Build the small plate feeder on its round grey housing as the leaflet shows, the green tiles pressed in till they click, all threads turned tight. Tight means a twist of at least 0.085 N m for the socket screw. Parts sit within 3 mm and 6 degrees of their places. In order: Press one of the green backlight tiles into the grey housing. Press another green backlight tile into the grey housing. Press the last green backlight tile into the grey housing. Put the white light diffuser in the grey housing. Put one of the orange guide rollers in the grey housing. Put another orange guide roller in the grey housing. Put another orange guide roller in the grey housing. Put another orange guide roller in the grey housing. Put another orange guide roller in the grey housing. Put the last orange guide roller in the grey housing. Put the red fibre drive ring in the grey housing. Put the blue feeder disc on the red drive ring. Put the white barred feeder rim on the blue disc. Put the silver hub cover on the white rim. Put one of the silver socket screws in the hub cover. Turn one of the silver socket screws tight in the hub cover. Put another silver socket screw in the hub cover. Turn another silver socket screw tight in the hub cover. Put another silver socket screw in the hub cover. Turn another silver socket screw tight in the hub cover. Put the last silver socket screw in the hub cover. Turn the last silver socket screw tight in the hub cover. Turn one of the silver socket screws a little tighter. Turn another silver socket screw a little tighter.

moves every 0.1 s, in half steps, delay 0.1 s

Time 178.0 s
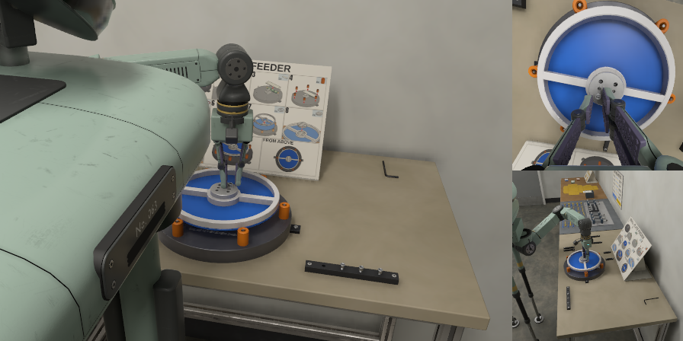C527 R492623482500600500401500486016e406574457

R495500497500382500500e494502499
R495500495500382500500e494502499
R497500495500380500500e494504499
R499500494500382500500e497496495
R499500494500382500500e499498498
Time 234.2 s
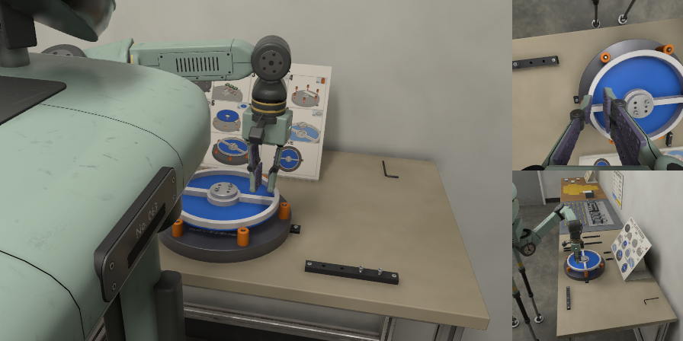C527 R514615459499600500400499510018e428566461

R590522443500402498500e599532532
R594526442500400498500e607538527
R596532441500396498503e611538518
R594536440500398498500e606528505
R590538443500402498500e600522495
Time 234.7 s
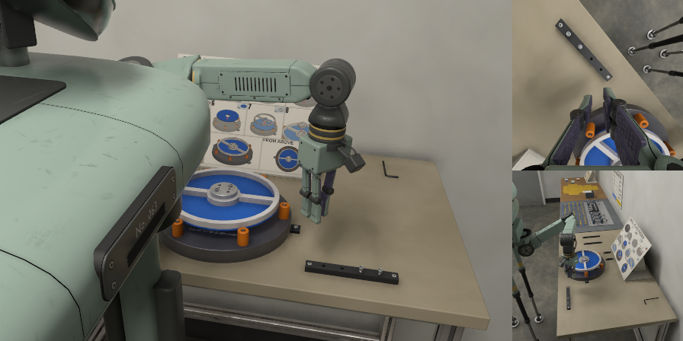C527 R537621446499600500427500432019e451573467

R572540455500420498500e576512491
R553544467500442498500
R526534484500468498500
R510522494499488498500
R502512500
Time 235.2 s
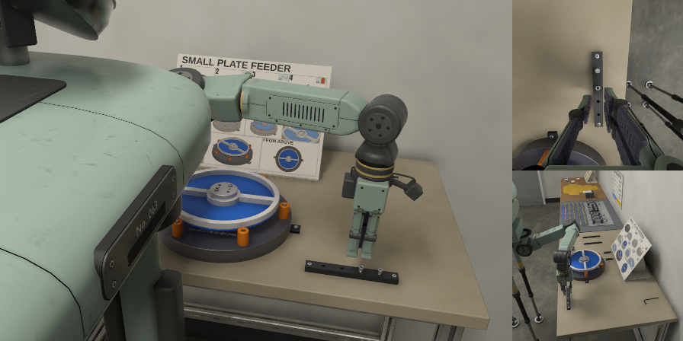C527 R555632435499600500483500401021e470576465

hold
hold
hold
R500506500
R500514500
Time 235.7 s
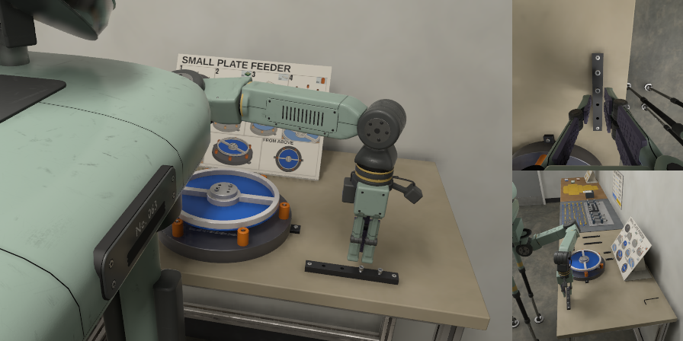C527 R555633435500600500483500401021e470577466

R500522500
R500526500
R500526498500498500500
R500522500
R500514500
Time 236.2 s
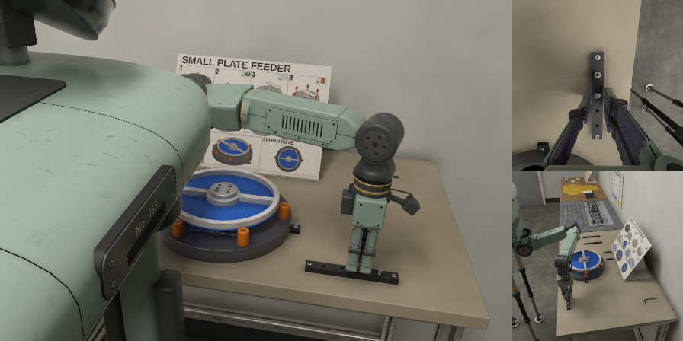C527 R555639435500600500484500401021e470579466

R500508500
R500504500
R500502500500500500485
hold
hold
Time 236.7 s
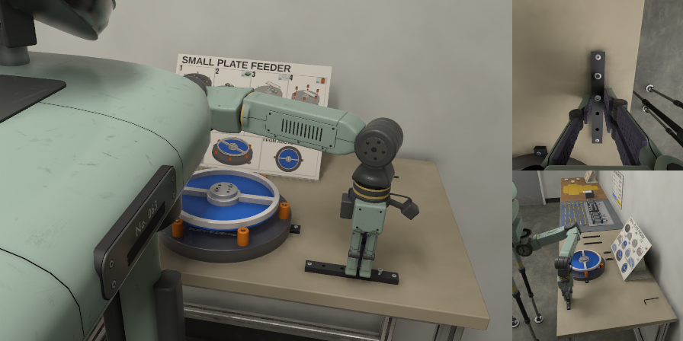C527 R555641435500600500484500401019e470580467

hold
hold
hold
R500498500
R500492500
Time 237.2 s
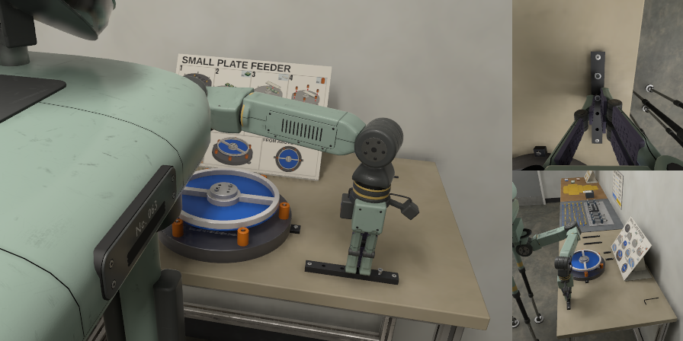C527 R555641435500600500484500401009e470580467

R498482501
R490466506500492498500
R478450513500480498496
R454444528500458500500e453492507
R432444544500438502500e427494512
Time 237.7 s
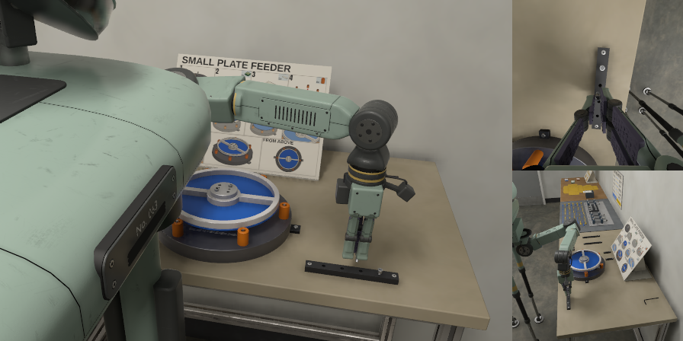C527 R551632437501600500494500400009e467576466

R415444556500422502500e405474502
R404444557500414502500e397478500
R400452558500410502500e398494498
R400460565500408502500e396484486
R398470566500406502500
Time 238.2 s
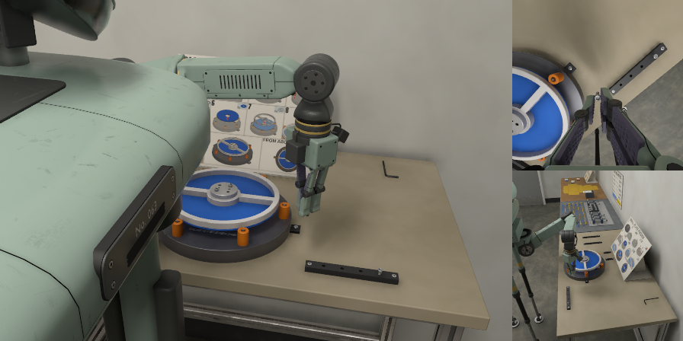C527 R524617453501600500572500430009e435572466

R394476565500404502500e389478465
R394488565500404502500e401508475
R396496566498406501500e406512472
R411506555498420501500e421502467
R433514540500440502500
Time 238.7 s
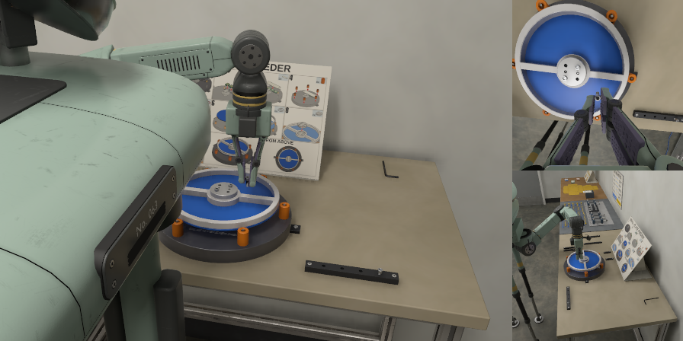C527 R498614469501600499600499503009e412571459

R464518522501464502500
R485516511
R497510503500496500500
hold
R500500500
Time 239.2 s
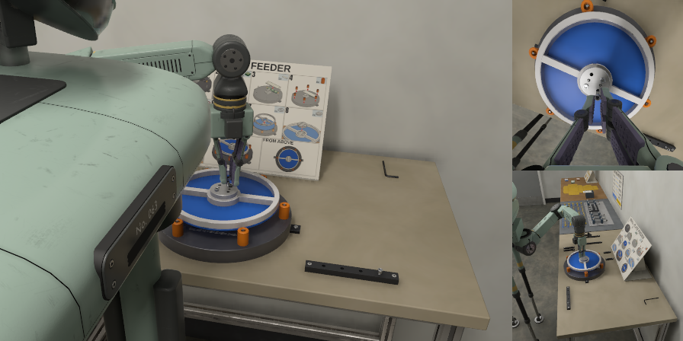C527 R491617473500600500597500526009e404571454

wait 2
R500506500
R502512500
R502516500
R502514500
R500514500
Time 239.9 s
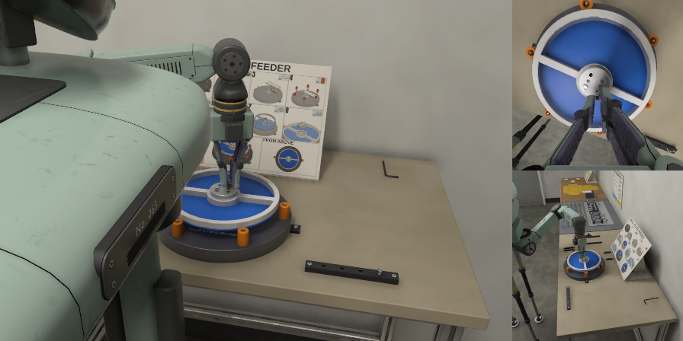C527 R491619473500600500597500526009e404572455

R500516500
R500516500
R500512500
R500508500
hold
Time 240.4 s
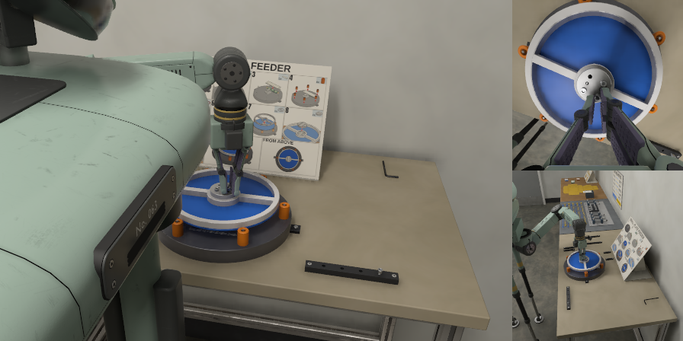C527 R491623473500600500597500526009e403573455

hold
R498500500500544500500
R496500501502586500500
R494500501500602500500
R495500503500596500510e502548519
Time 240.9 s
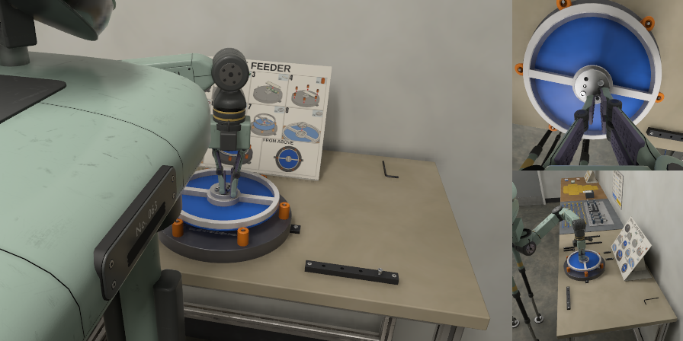C527 R491623473500600500600500494009e403577457

R498500501500560500505
R498500500500520500500
hold
R500500500
R500492500
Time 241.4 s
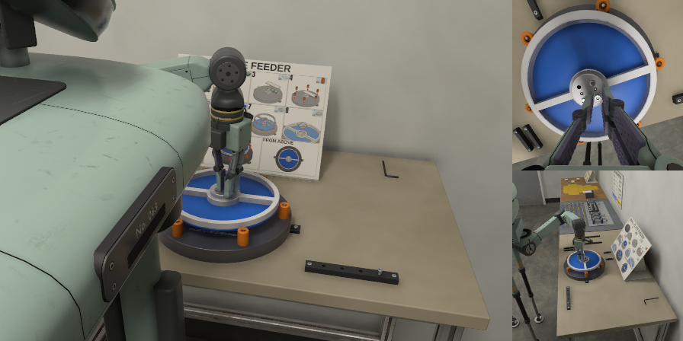C527 R490623473500600500587500451014e403583459

R500484502500494500500
R503486505500458500500
R506494510500418500486
R504500507500402500500
R501500502500400500500
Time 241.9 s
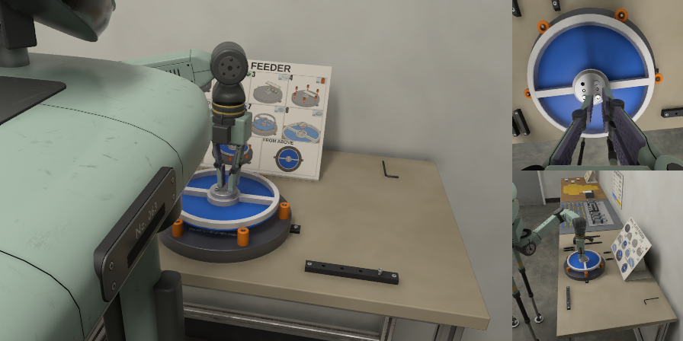C527 R491621475500600500599500490013e404575456

R500500500500398500500e498480489
R500500500500396500500e499494498
R500500500500398500500e499508504
R500500500500400500500e499496498
R500500500500398500500
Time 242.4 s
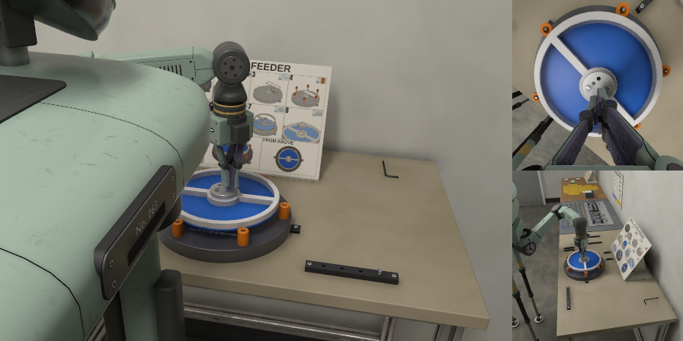C527 R491621475500600500573500569000e404573455

R500500500500404500500e499488494
R500500500500442500500e499512506
R500500502500480500500
R500500500
hold
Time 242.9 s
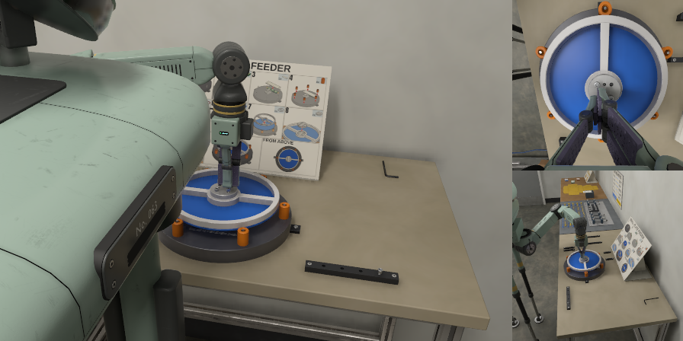C527 R491621475500600500516500599000e404571454

hold
hold
R500510500
R500518500500508500500
R500514500500548500500
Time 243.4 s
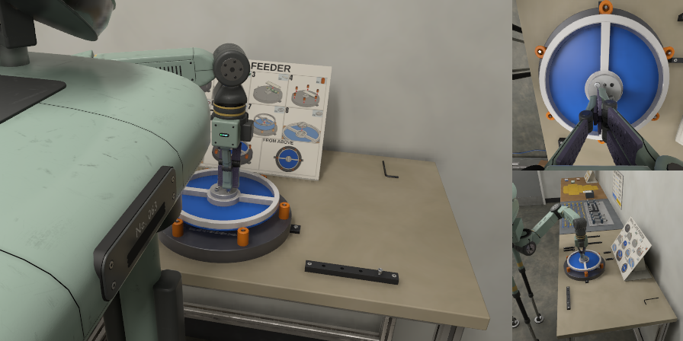C527 R491622475500600500519500598000e404572454

R500512500500592500500e499550522
R500512500500612500500e502556525
R500512500498616500500e502544519
R500512500500620500500e500522508
R500512500500620500500e501512504
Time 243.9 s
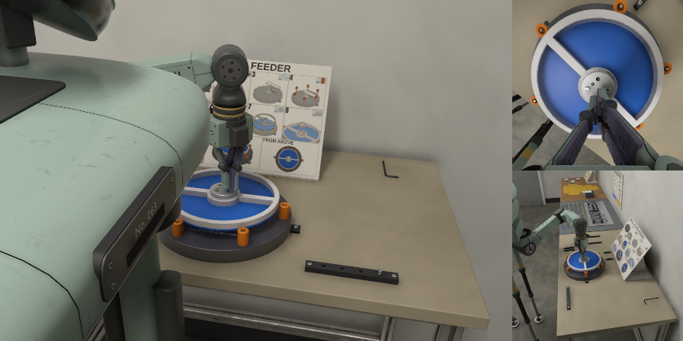C527 R491622475500600500592500539000e404581459

R500512500500618502500e499510504
R500512500500616502500e498500500
R498512500500618500500e498504500
R498512500498618500500e496504499
R498512501498620501500e499512504
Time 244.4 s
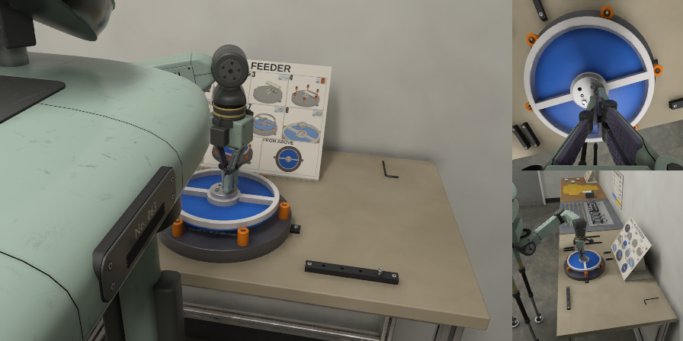C527 R491622475501600500577500436000e404581459

R498512501500618502500e498502500
R498512501500618500500e500508502
R500512502500620500500e498502500
R500512502500618500500e500506502
R500512502500618500500e498502500
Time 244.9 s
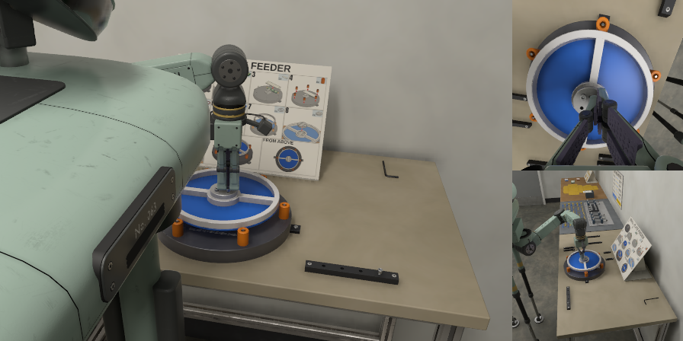C527 R491622474500600500490500401000e404581459

R500512502500618502500e499510504
R500512502500616502500e500504502
R500512502500620500500e500502500
R500512502500618500500e496502499
R500512502500616500500e498508501
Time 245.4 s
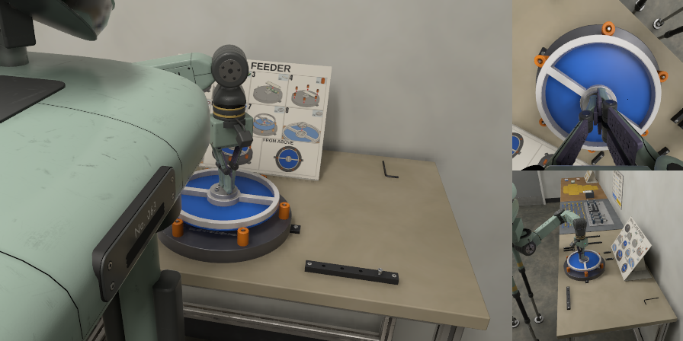C527 R491622474500600500404500474000e404581459

R500512502500618500500e500508502
R500512502500616500500e499498498
R501512502500618500500e500506502
R501512502500620500500e504528511
R501510502500612500500
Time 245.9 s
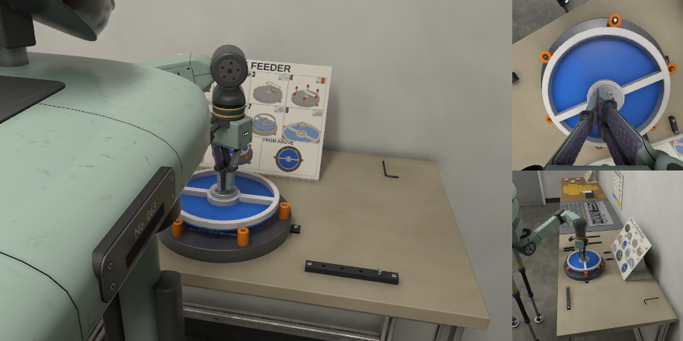C527 R491622474500600500425500566000e404582459

R502502500500570500500
R502494500500526500500
R500492500
hold
hold
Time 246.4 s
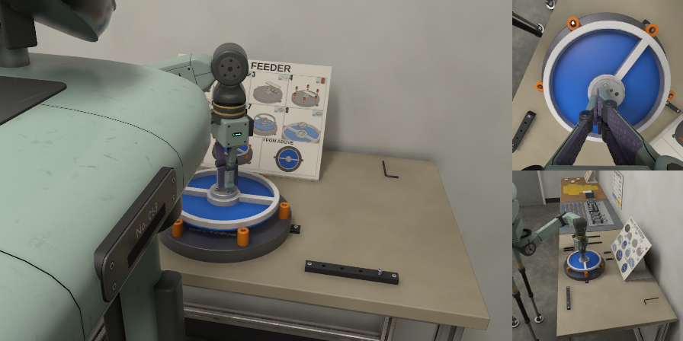C527 R491621474500600500459500591000e405586461

hold
R500500500500450500500
R500500500500402500500
R500500500500388500500
R500500500500384500500e493448476
R500500500500382500500
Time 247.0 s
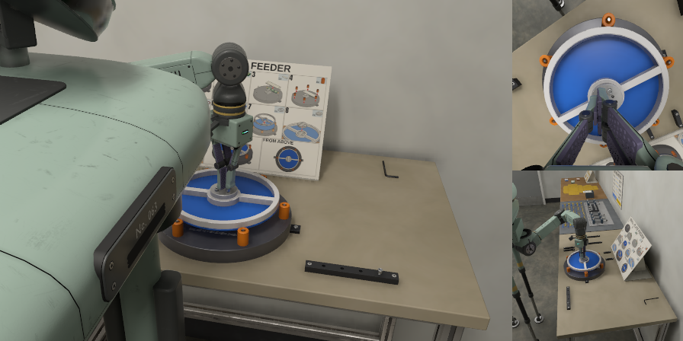C527 R491621475500600500410500544000e404577457

R500500500500386500500e496468483
R498500500500384500500e496486491
R500500502500386500500e498502501
R500500500500384500500e500504502
R500500500500384500500e499498498
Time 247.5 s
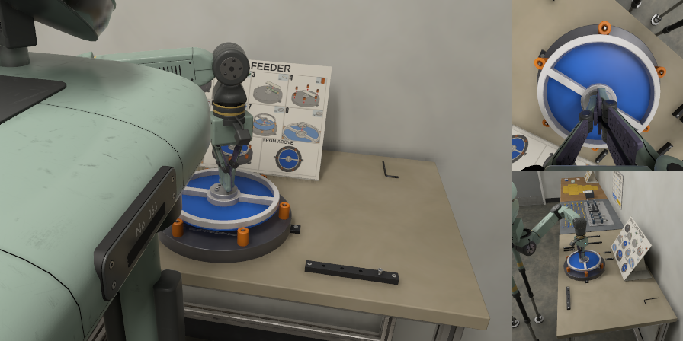C527 R491621475500600500419500441000e404573455

R500500500500384500500e498502500
R500500500500384500500e500502502
R500502500500386500500e500502502
R500500500500384500500e500504502
R500500500500384500500e499498498
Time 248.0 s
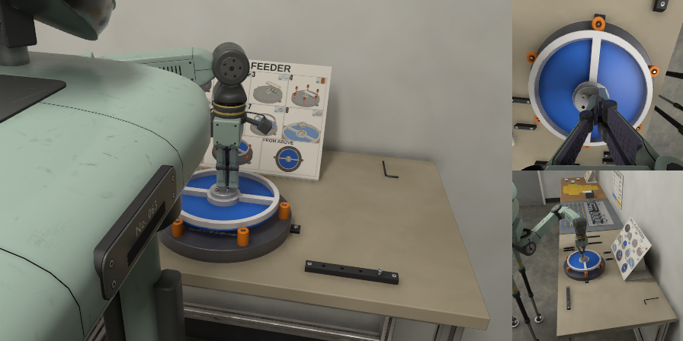C527 R491621475500600500515500401000e404573455

R500500500500382500500e500500500
R500500500502384500500e500504502
R500500500502386500500e500500500
R500500500500382500500e500502500
R500500500500382500500e501492496
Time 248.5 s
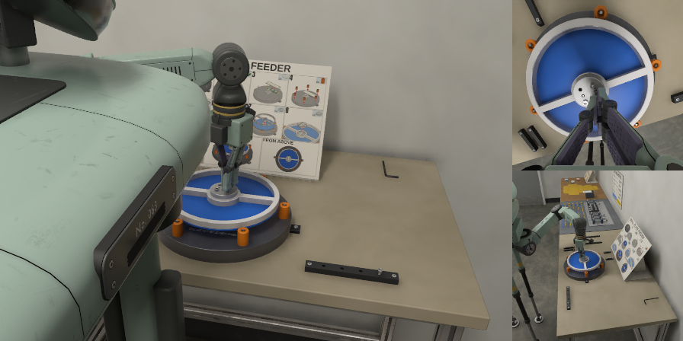C527 R491621475500600500595500468000e404573455

R502500500500382500500e500500500
R500500500500384500500e500498500
R500500500500384500500e500498500
R500500500500384500500e500500500
R500500500500384500500e499494496
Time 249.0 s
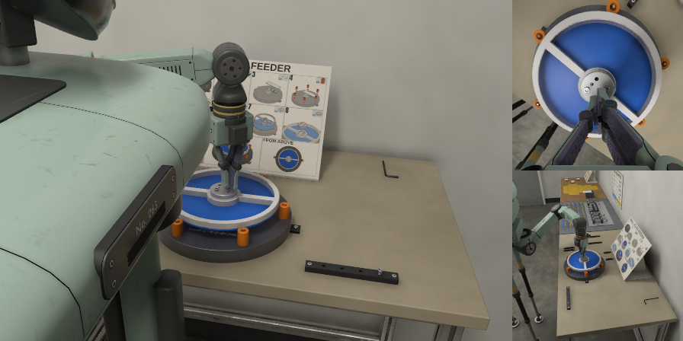C527 R491621475500600500572500569000e404572455

R500500500500390500500
R500500500500432500500
hold
R500500500500496500500
hold
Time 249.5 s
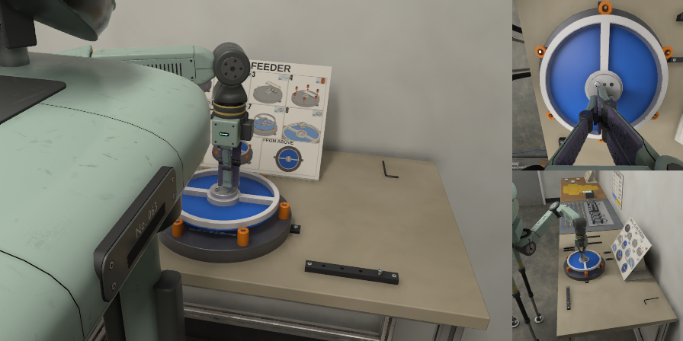C527 R491621475500600500516500599000e404568452

hold
R500510500
R500520500500510500500
R500516500498550500500e496536518
R500512500498594500500e497556528
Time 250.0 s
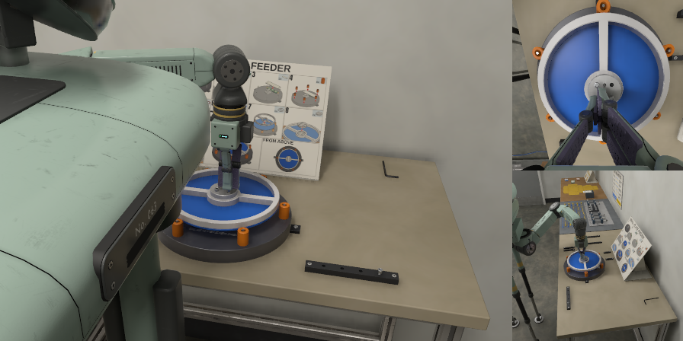C527 R491622475500600500523500597000e404568452

R500512500500618500500e499560529
R500512500500620500500e502556525
R500512500500622500500e504540517
R498512500500622502500e502522509
R498512500500622502500e501512504
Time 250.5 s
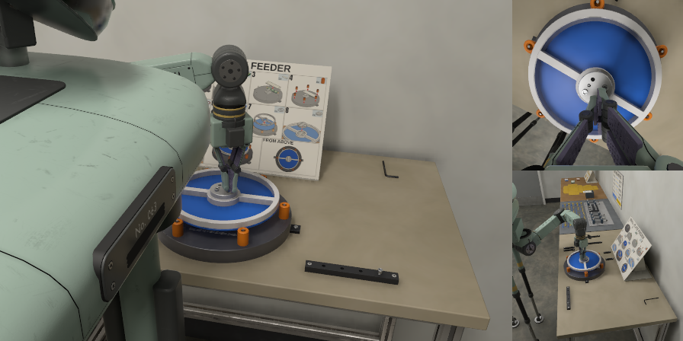C527 R491622475500600500599500516000e404581459

R498512500500622502500e499510504
R498512500498620500500e496502499
R498512501498620500500e500508502
R498512501500618502500e498502500
R500512502501622502500e501510504
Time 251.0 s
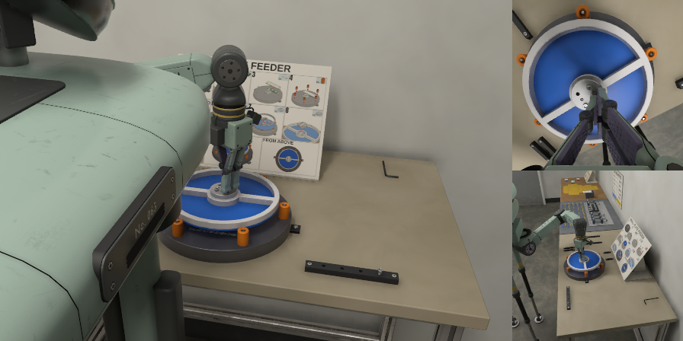C527 R491622474500600500556500417000e404581459

R500512502500620500500e498502500
R500512502500620500500e498504500
R500512502500620500500e498504500
R500512502500622502500e498500500
R500512502500620502500e500504502
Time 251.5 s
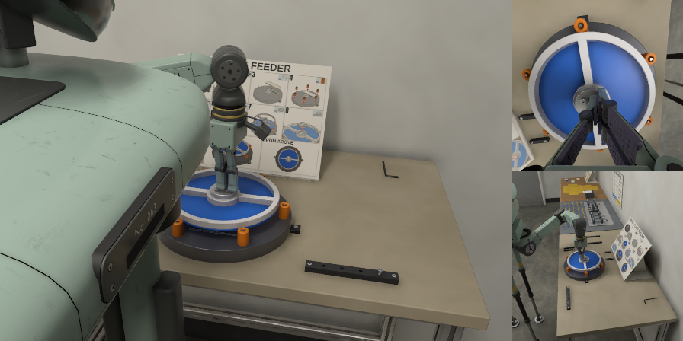C527 R491622474500600500461500408000e404582459

R500512502500622500500e498506501
R500512502500620500500e500508502
R500512502500620500500e498502500
R500512502500618502500e501510504
R500510502500610502500e500500500
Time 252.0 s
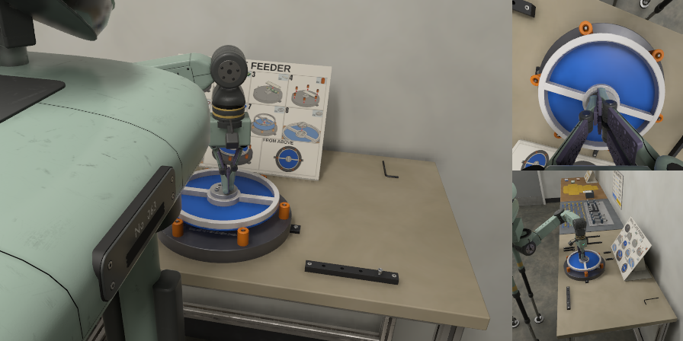C527 R491622474501600500400501496000e404581459

R502502500500570500500e499486494
R500494500500518500500
R500492500500456500500
R500494500500408500500e499472487
R500498500500388500500
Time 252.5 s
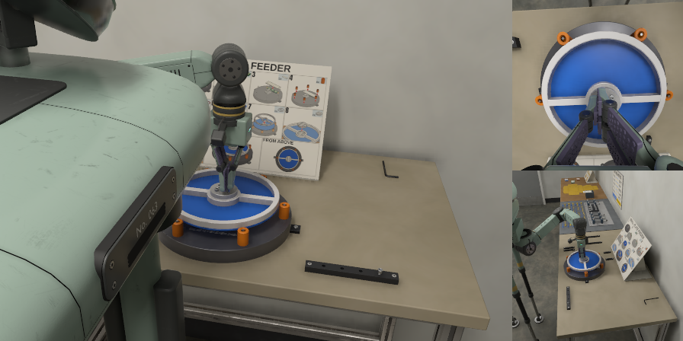C527 R491621474500600500400500502000e404577457

R500500502500380500500e499474487
R500500500500382500500e500484492
R500502500500380500500e500500500
R500500500500380500500e499506504
R500500500500382500500e500500500
